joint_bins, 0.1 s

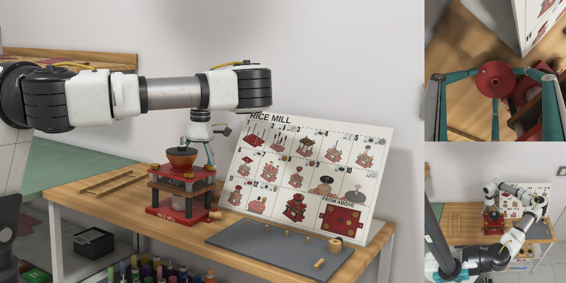R joints 99 49 -102 93 -87 83 38, 548 -211 37, 0 0 -100, -100 -9 0, 91, tips 0 -51 199, 45 26 199, -45 26 199. Torso joints 324. Base. Camera -531 -906 471, 83 50 -22, 52 -85 2

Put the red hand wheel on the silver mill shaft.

134 128 132 127 132 136 127 111 128 128 128 128 128 128 128 128 128 128 128 128 128
